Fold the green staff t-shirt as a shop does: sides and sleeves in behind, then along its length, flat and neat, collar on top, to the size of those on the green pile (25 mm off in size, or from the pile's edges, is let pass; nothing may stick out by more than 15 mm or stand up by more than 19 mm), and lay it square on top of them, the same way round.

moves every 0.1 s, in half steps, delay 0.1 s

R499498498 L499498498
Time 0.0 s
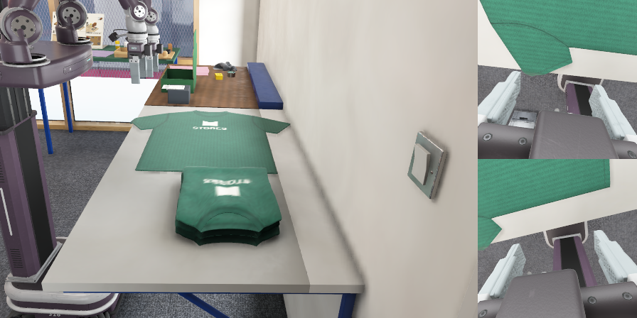C525 R413590604500600500497500400094e377476581 L410600673499600500497500400094e380480663

B503502500
B510507502
B521514504
B531521505
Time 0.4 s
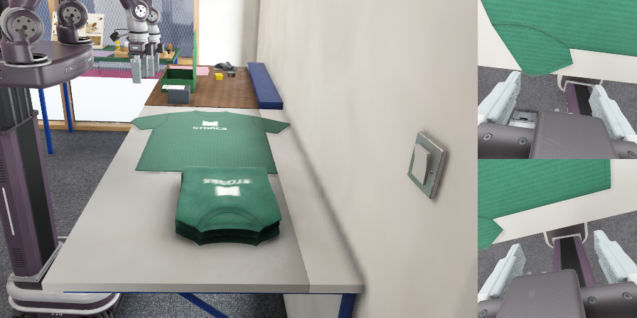C525 R416589606500600500498500400094e382476584 L413599675500600500497500400094e384480666

L507504506 B540527507
R507502506 B547532508
B552535509
B554537509
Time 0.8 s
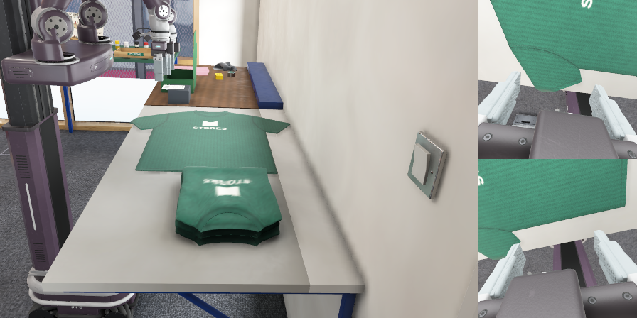C525 R436590621500600500500500400094e401476598 L432600690499600500499500400094e402480680

B554537510
B553536509
B549533508
B543529507
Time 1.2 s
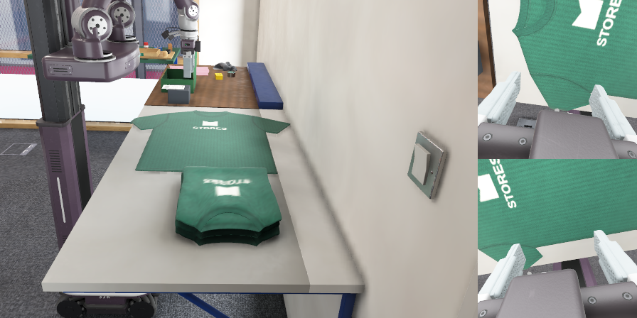C525 R458590639500600499502499400094e424476614 L452600707499600500502500400094e422480696

B535524506
B526517505
B515510503
hold
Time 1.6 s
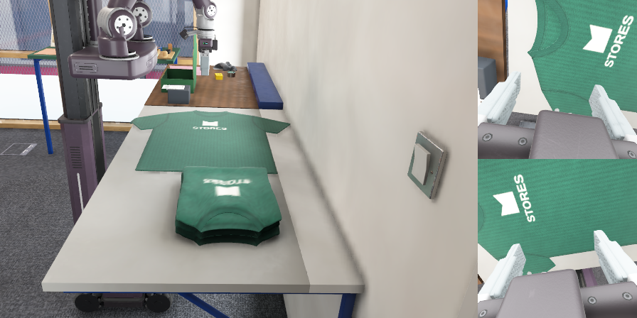C525 R470590648499600499504499400094e435476623 L463600717499600499504500400094e432480704

hold
hold
hold
hold
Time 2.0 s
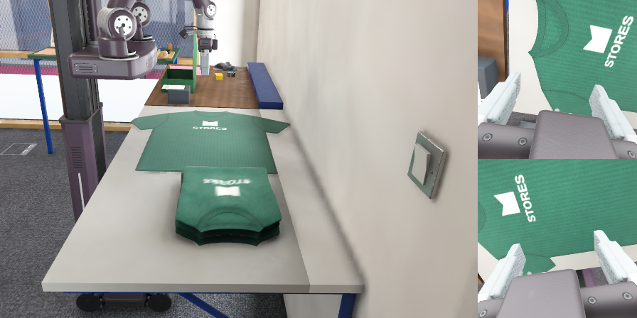C525 R469590647500600500504500400094e435476623 L461599716500600500504500400094e433480705

L504500501
hold
hold
hold
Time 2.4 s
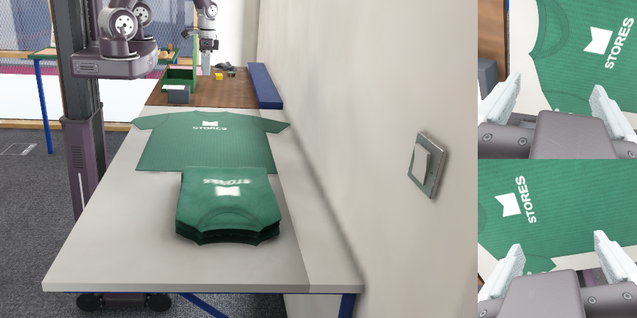C525 R469590648500600499504499400094e435476623 L462600716499600500504500400094e433480705

hold
R504502487500506500460 L504500499500494500460
R511504474500512500460 L510504501500488500460
R515508463500516500465 L516506501500484500460
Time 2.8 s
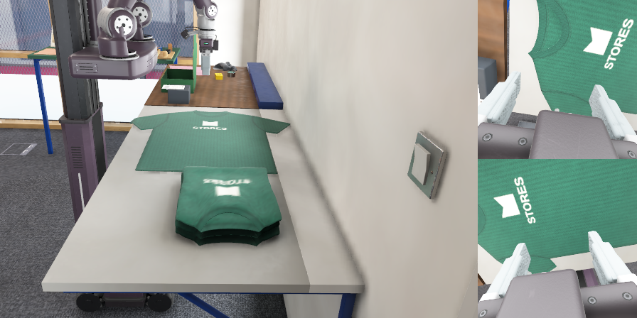C525 R470590645500600499500499400053e436476622 L463600717499600500508500400094e434481705

R519510456500520500500 L521506501500480500500
R524512447500526500500 L525508502501476498500
R527514439501530498500 L528512503501472498460
R529518432499532497500 L532514505500468500483
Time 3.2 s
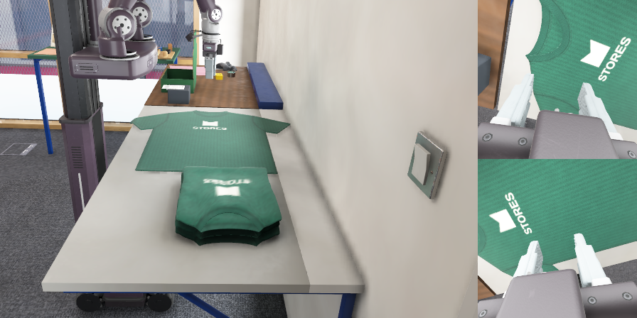C525 R475593635499600500482500402045e441478617 L469603717499600500525500403053e438484706

R533522427498534499500 L534516505500464500500
R534526423498536499500 L536520506501464498500
R534528423500538500500 L536522506501464498500
R534528425498538499500 L536522506501464498500
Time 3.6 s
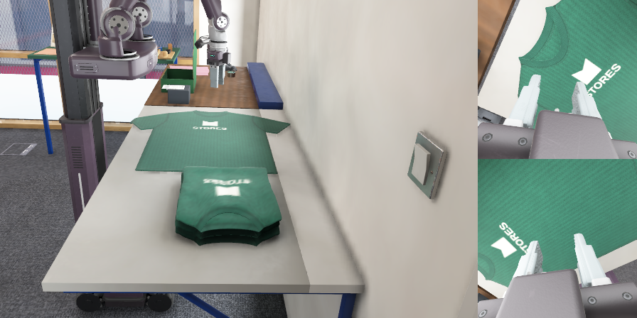C525 R483599620499600500457500410045e448481610 L477607719499600500549500413045e444489708

R533528427499536497500 L533522507501464498500
R532530431499534497500 L532524506501466498500
R531532434499532497500 L532524505501468498500
R528532436498532499500 L530526504501468498500
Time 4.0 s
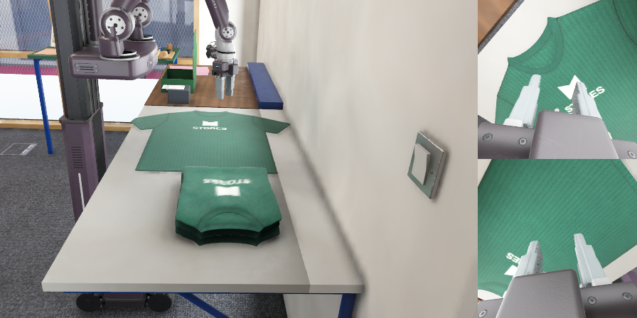C525 R490605606500600501436500423045e456487602 L484612720499600500569500428045e450495709

R527534437498532499500 L528528505501468498500
R526534441498530499500 L526528505500470500500
R524534447498528499500 L526528505500472500500
R524536449499528497500 L524528504501472498500
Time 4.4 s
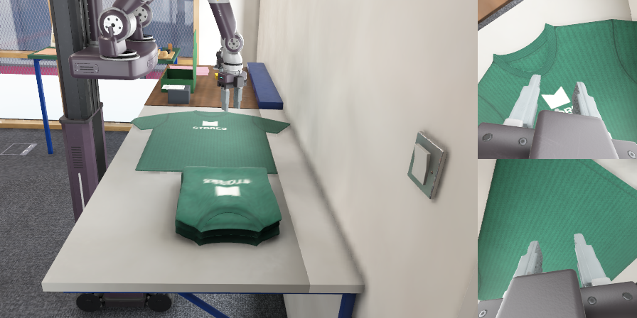C525 R496613593499600500421499439045e462494594 L490619722499600500584501445045e455502710

R523538451501528498500 L522530503501474498500
R522538455500526500500 L522530503501474498500
R520538458498524499500 L520532503501476498500
R519538462499524497500 L520532503501476498500
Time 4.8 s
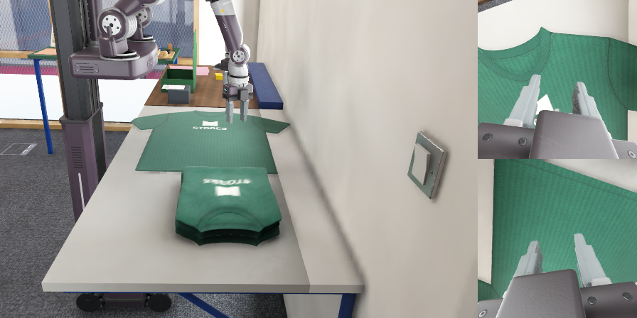C525 R501621584499600500411499455045e467503588 L495626722499600500593501462045e459509711

R516538465499524497500 L518532502501478498500
R515538467498522499500 L515532501501478498500
R514540471500520500500 L513534500500480500500
R513540475501520498500 L513534500500480500500
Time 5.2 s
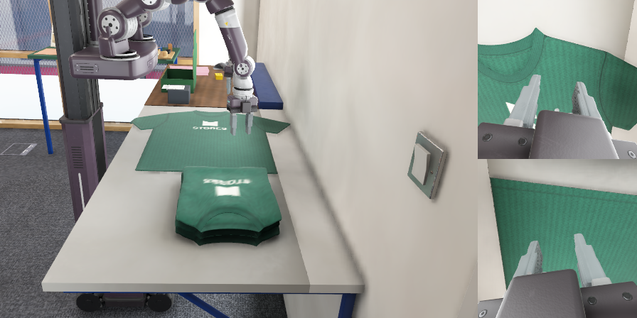C525 R505630577499600500404499471045e470511583 L499633723499600500598501478045e463517711

R510540476499520497500 L512534502501482498500
R509542480499518497500 L510534501501482498500
R508542484500516500500 L508536501501484498500
R507544485500514500500 L507538498501486498500
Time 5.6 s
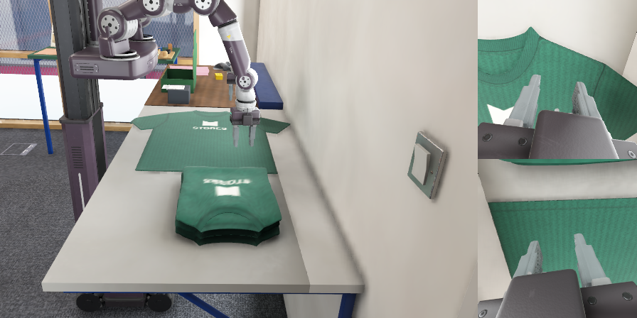C525 R507639573499600500401500484045e473521580 L502641723499600500600501491045e465525712

R507544485499514497500 L507538498500486500500
R506542489499512497500 L504534499498488499500
R503538492500510500500 L504532501499490497500
R502532494500508500500 L502528501501492498500
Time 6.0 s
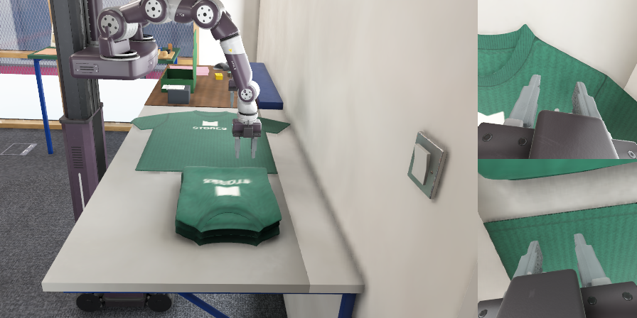C525 R509648570499600500400499493045e475530578 L503649723499600500600501500045e467533712

R501528496 L500524500501494498500
R501522498501504498500 L501518498501496498500
R499516497501504498500 L500514500500498500500
L498506499500498500500
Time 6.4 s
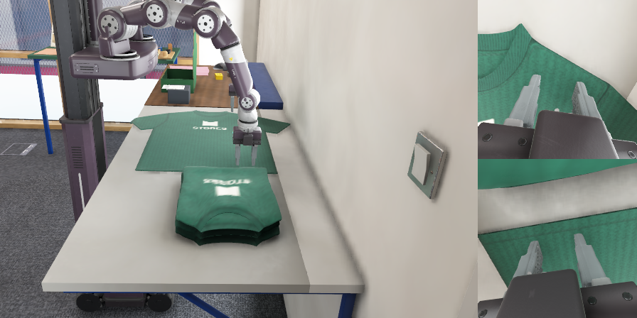C525 R509654570500600501400500496045e475535578 L504654723500600500600500503045e467537712

R498502499
hold
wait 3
R497496501
L497496501
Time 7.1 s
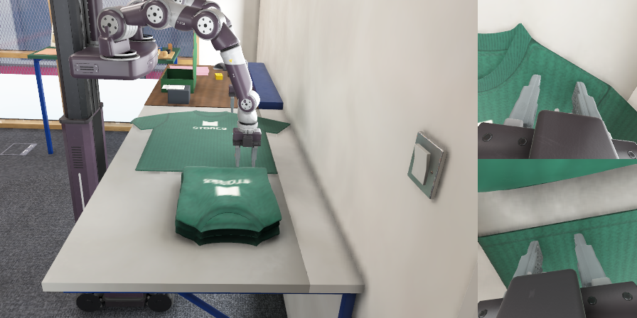C525 R509654570500600500400500496045e475535578 L503654723500600500600500504045e467537712

hold
hold
hold
R498500499 L498502499
R498506499 L500508500
